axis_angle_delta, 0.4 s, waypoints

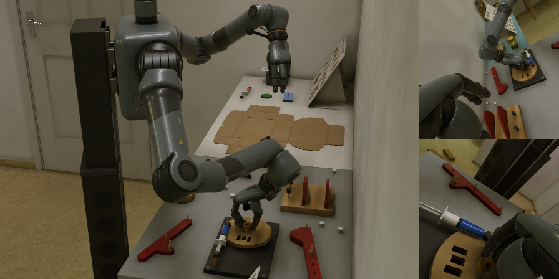R 295 -236 59, 0 -1 -100, -79 61 -1, 19, tips 17 28 123, 25 63 124, 6 64 124, -14 42 56. L 460 113 362, 0 0 -100, 4 100 0, 96, tips 17 13 122, 29 -106 123, 6 -107 125, -13 -40 67. Base. Camera 7 -1514 907, 13 90 -41, 99 -15 -1

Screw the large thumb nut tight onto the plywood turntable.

right position: 0.0 0.0 -0.1; rotation: 0.06 0.00 -1.00 3.7; gripper: 0.5; thumb: 0.1 1.2 -0.3; index: 0.0 -0.6 -0.2; middle: 0.0 -0.7 -0.3; ring: 0.0 0.0 0.0
left position: 0.0 0.0 -0.1; rotation: -0.03 0.21 0.98 0.2; thumb: 0.0 0.0 0.0; ring: 0.0 0.0 0.0
base: 0.0 0.0 0.0
